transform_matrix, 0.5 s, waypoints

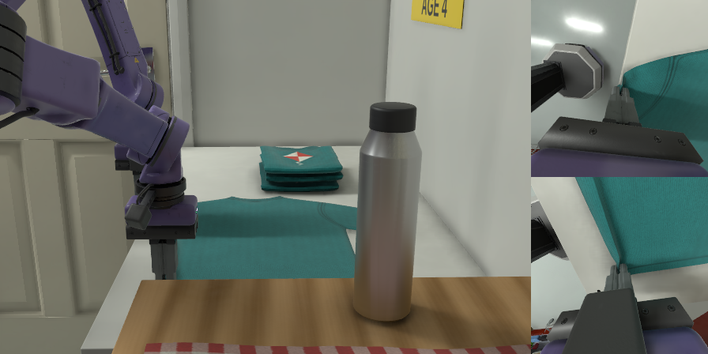R 457 -100 25, 0 0 -100, 100 -8 -1, 4. L 399 220 32, 0 0 -100, 100 -8 0, 4. Base. Camera 527 -893 425, 9 95 -30, 100 -10 0
right matrix: 0.084 0.996 -0.005 0.457 0.996 -0.084 0.002 -0.100 0.001 -0.005 -1.000 0.025; gripper: 0.004
left matrix: 0.081 0.997 -0.004 0.399 0.997 -0.081 -0.004 0.220 -0.004 -0.003 -1.000 0.032; gripper: 0.004
base: 0.000 0.000 0.000

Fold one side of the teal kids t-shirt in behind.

right matrix: 0.084 0.996 -0.004 0.462 0.996 -0.084 0.001 -0.100 0.001 -0.004 -1.000 0.041; gripper: 0.000
left matrix: 0.082 0.997 -0.004 0.415 0.997 -0.082 -0.003 0.217 -0.003 -0.004 -1.000 0.082; gripper: 0.000
